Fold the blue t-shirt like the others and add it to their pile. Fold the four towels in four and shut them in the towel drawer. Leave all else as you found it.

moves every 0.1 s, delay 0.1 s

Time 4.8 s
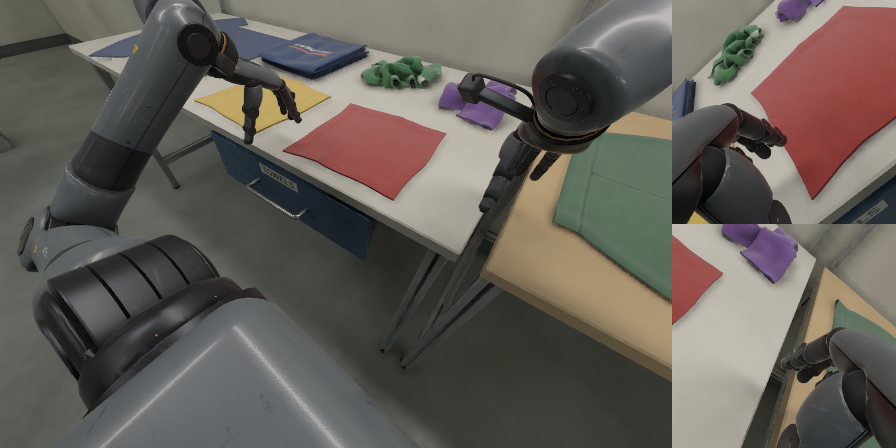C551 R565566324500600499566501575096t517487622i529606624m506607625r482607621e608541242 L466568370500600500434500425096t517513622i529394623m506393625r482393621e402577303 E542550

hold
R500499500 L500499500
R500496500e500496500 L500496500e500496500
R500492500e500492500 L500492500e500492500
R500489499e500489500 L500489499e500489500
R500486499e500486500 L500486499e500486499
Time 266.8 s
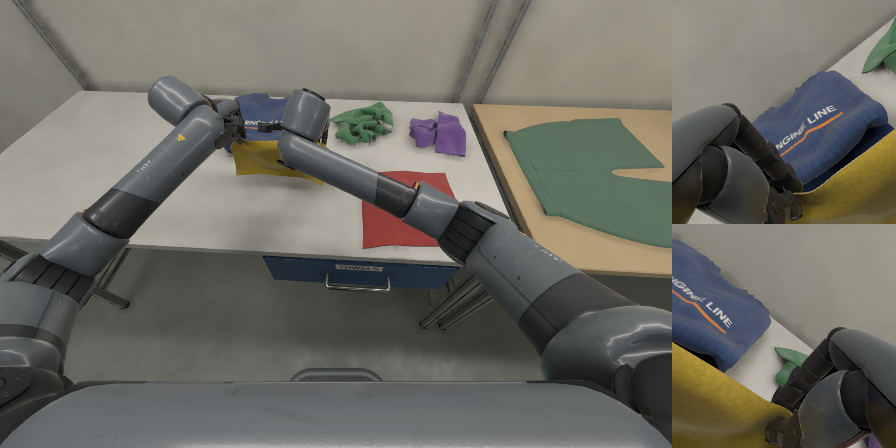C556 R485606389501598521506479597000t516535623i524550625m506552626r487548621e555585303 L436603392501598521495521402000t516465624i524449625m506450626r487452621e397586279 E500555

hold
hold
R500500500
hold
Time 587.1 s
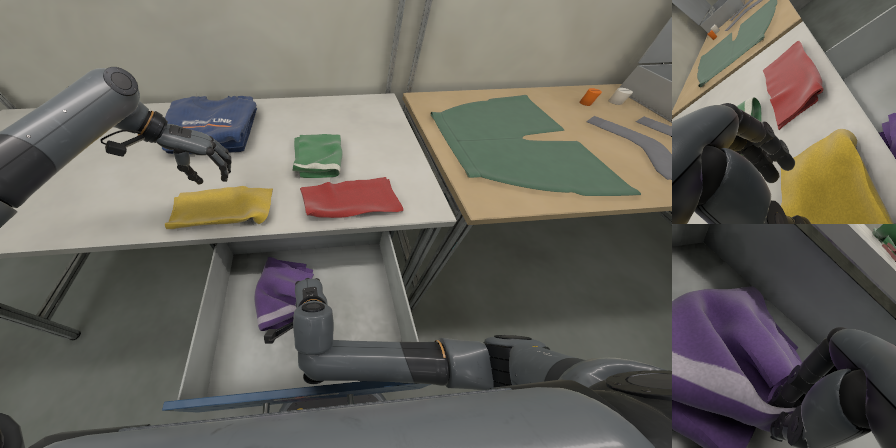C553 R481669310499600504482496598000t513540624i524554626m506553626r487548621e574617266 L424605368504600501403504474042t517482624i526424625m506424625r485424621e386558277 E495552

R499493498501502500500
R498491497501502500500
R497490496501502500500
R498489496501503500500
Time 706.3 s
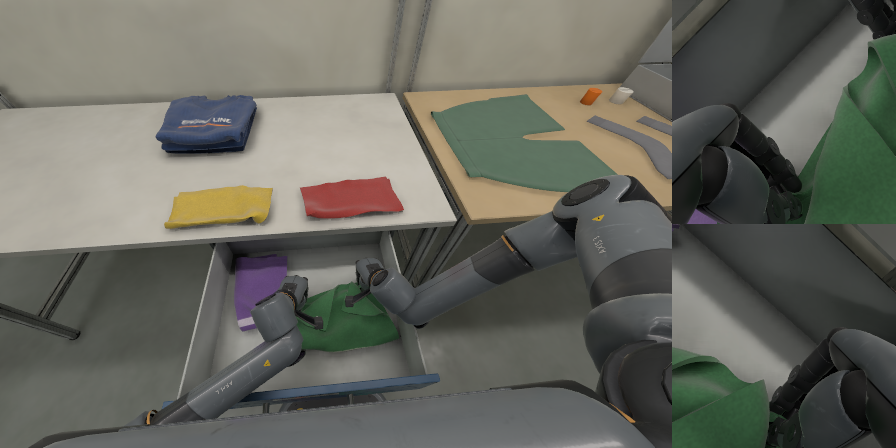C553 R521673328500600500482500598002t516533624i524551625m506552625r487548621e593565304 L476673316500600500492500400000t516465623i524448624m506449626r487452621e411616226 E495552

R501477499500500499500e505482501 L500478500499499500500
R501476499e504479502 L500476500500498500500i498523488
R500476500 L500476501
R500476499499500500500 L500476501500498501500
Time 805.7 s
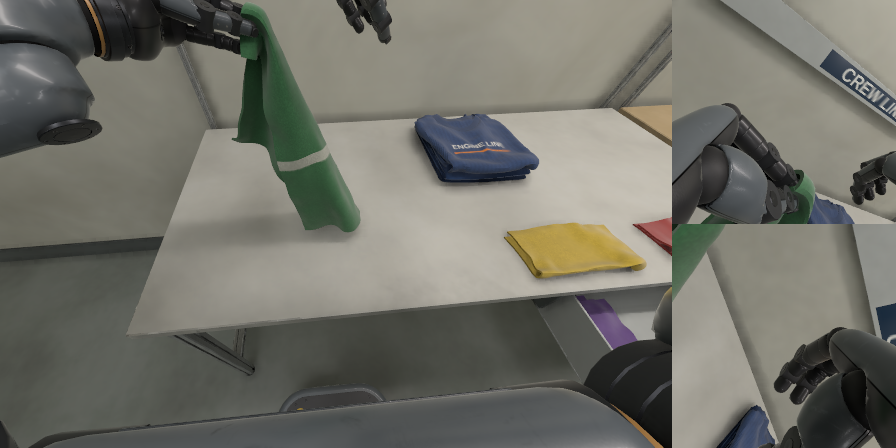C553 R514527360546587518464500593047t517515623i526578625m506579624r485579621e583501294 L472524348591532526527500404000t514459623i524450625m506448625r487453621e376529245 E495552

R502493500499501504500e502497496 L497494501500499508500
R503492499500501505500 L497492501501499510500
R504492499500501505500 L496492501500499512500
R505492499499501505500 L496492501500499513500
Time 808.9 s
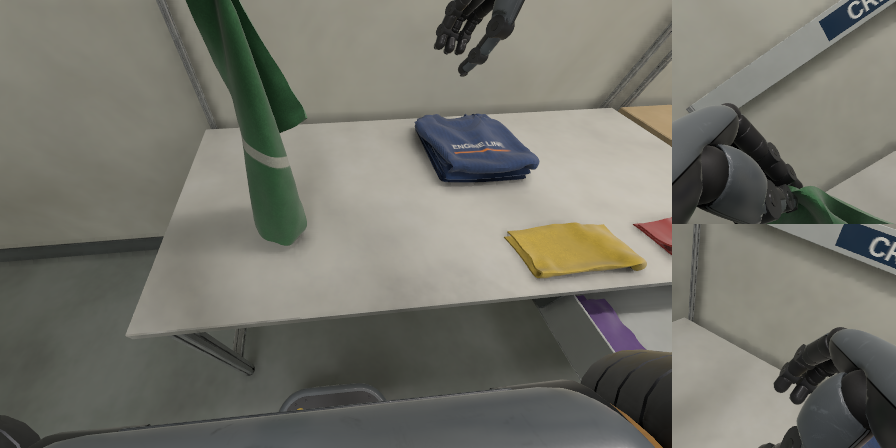C553 R545535356463593504477486596047t517515623i526578625m506579624r485579621e620520260 L462507350505593535509535407000t514458623i524450625m506448625r487453621e390514270 E495552

hold
L500500500
hold
hold
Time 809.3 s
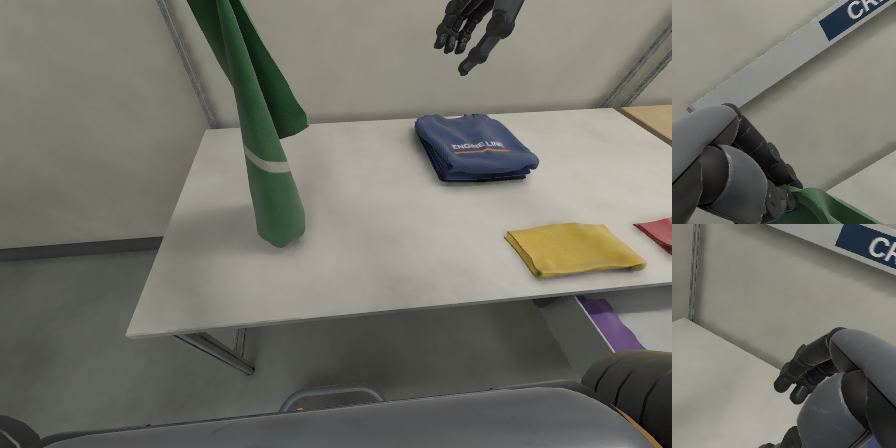C553 R545535356463593504477486596047t517515623i526578625m506579624r485579621e620520260 L462507350505593535509535407000t514458623i524450625m506448625r487453621e390514270 E495552

hold
hold
hold
hold
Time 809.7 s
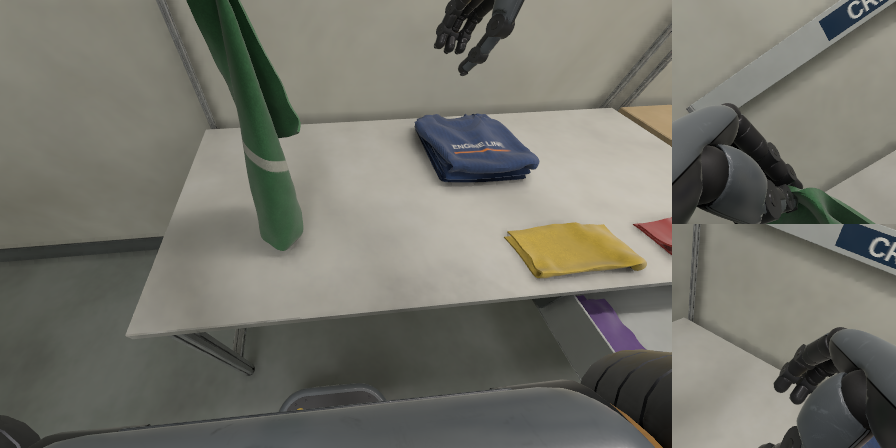C553 R545535356463593504477486596047t517515623i526578625m506579624r485579621e620520260 L462507350505593535509535407000t514458623i524450625m506448625r487453621e390514270 E495552

hold
hold
hold
hold
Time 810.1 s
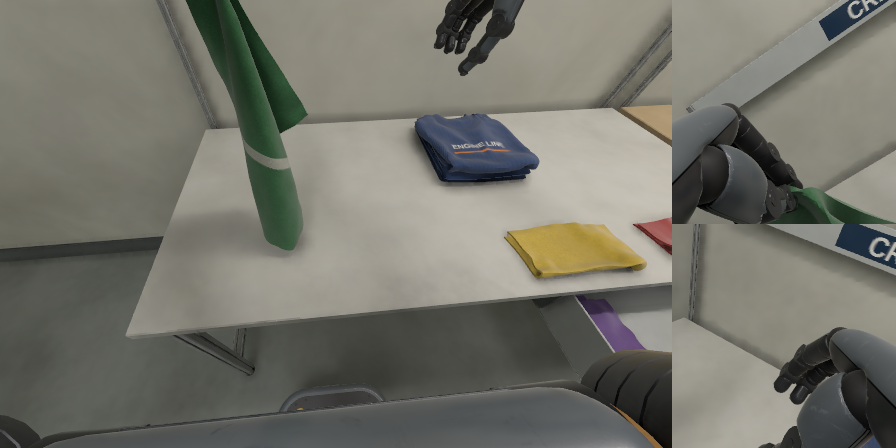C553 R545535356463593504477486596047t517515623i526578625m506579624r485579621e620520260 L462507350505593535509535407000t514458623i524450625m506448625r487453621e390514270 E495552

hold
hold
hold
hold
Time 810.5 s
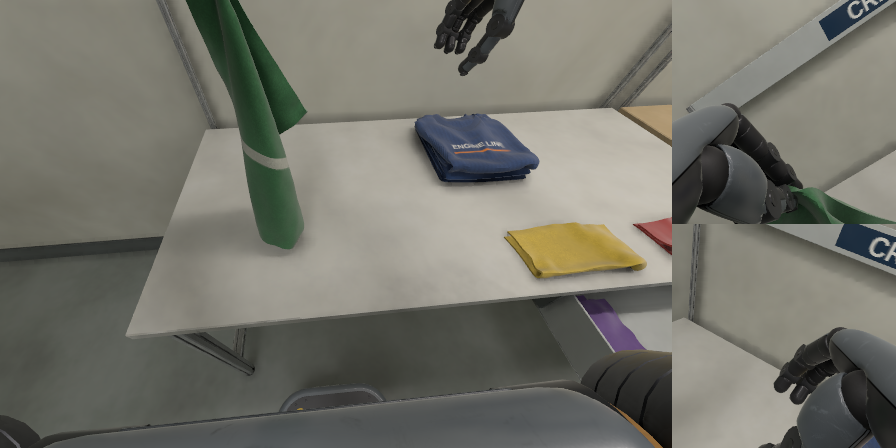C553 R545535356463593504477486596047t517515623i526578625m506579624r485579621e620520260 L462507350505593535509535407000t514458623i524450625m506448625r487453621e390514270 E495552

hold
hold
hold
hold
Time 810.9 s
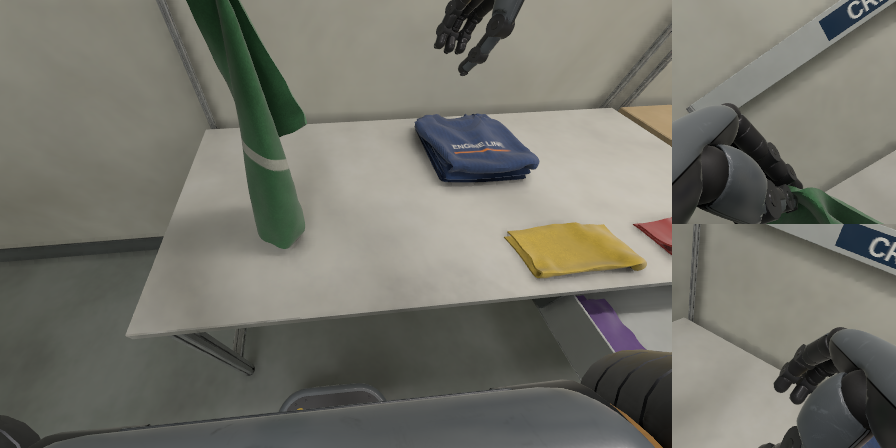C553 R545535356463593504477486596047t517515623i526578625m506579624r485579621e620520260 L462507350505593535509535407000t514458623i524450625m506448625r487453621e390514270 E495552

hold
hold
hold
hold
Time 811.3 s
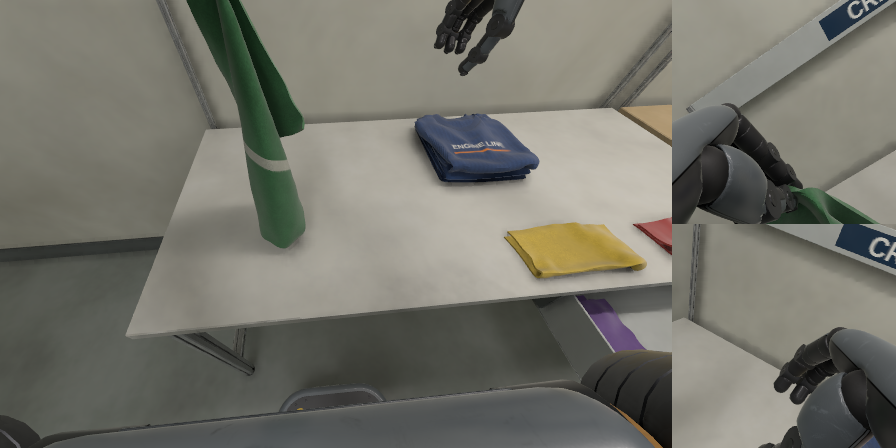C553 R545535356463593504477486596047t517515623i526578625m506579624r485579621e620520260 L462507350505593535509535407000t514458623i524450625m506448625r487453621e390514270 E495552

hold
hold
hold
hold
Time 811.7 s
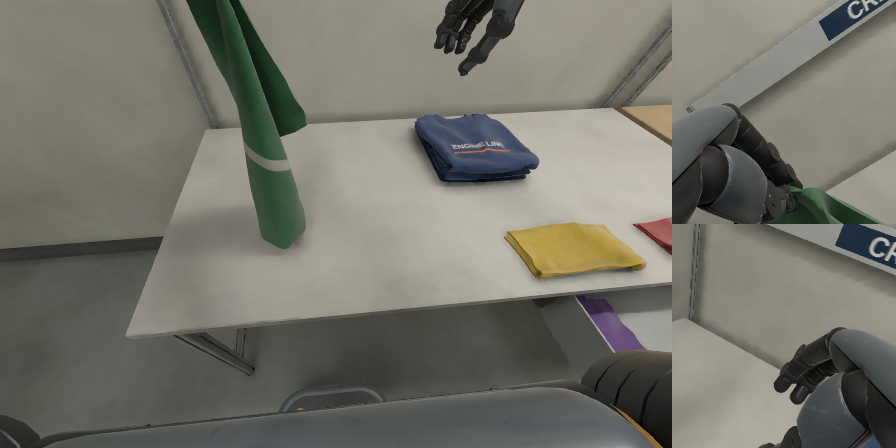C553 R545535356463593504477486596047t517515623i526578625m506579624r485579621e620520260 L462507350505593535509535407000t514458623i524450625m506448625r487453621e390514270 E495552

hold
hold
hold
hold
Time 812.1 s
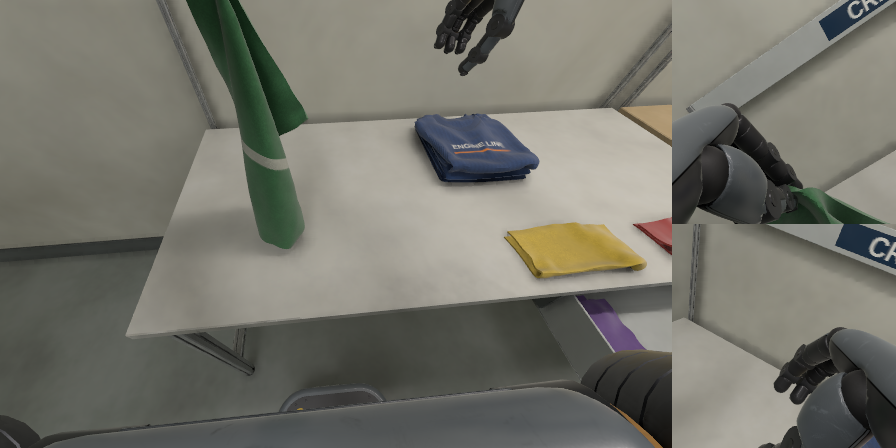C553 R545535356463593504477486596047t517515623i526578625m506579624r485579621e620520260 L462507350505593535509535407000t514458623i524450625m506448625r487453621e390514270 E495552

hold
hold
hold
hold
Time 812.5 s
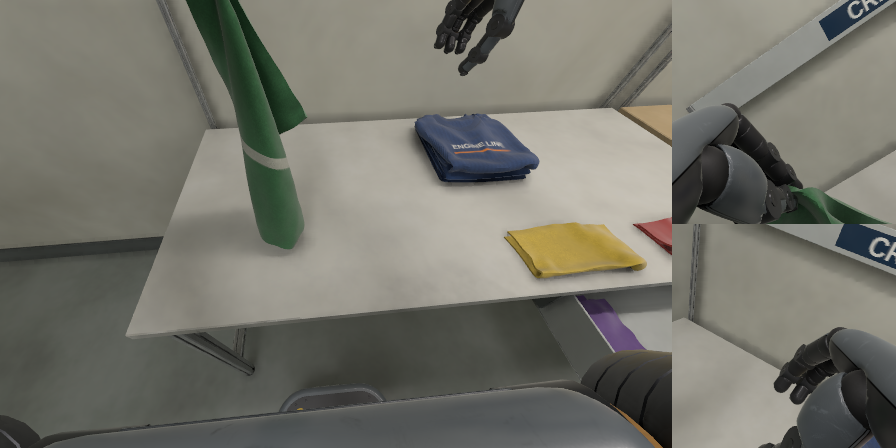C553 R545535356463593504477486596047t517515623i526578625m506579624r485579621e620520260 L462507350505593535509535407000t514458623i524450625m506448625r487453621e390514270 E495552

hold
hold
hold
hold
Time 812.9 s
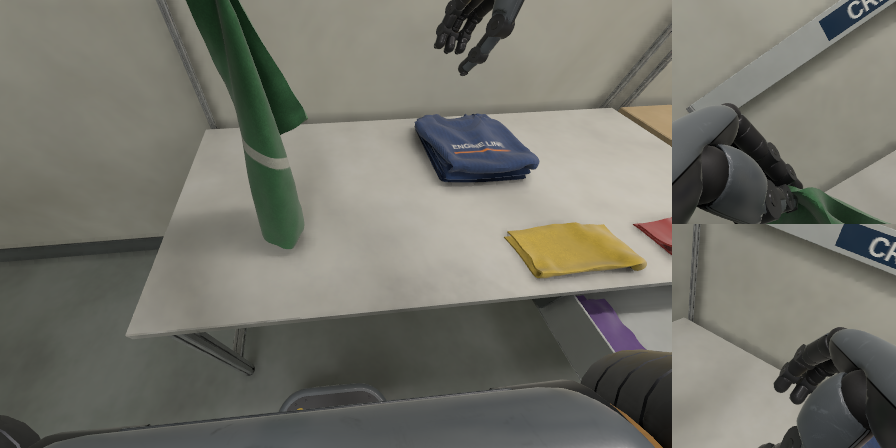C553 R545535356463593504477486596047t517515623i526578625m506579624r485579621e620520260 L462507350505593535509535407000t514458623i524450625m506448625r487453621e390514270 E495552

hold
hold
hold
hold
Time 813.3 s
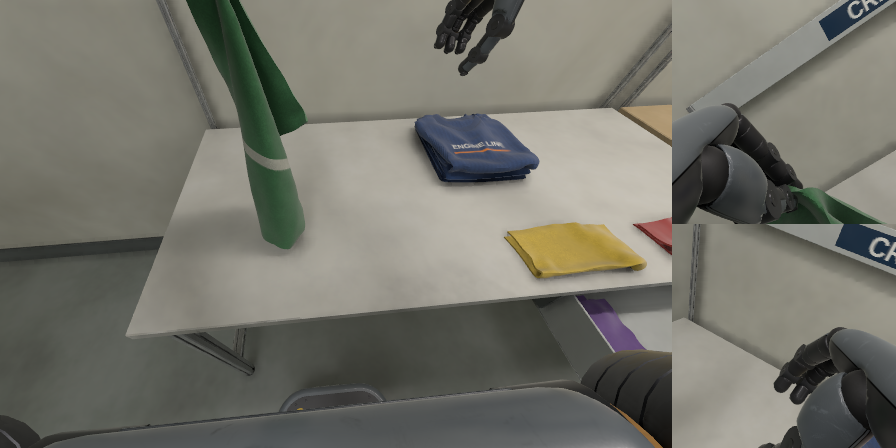C553 R545535356463593504477486596047t517515623i526578625m506579624r485579621e620520260 L462507350505593535509535407000t514458623i524450625m506448625r487453621e390514270 E495552

hold
hold
hold
hold
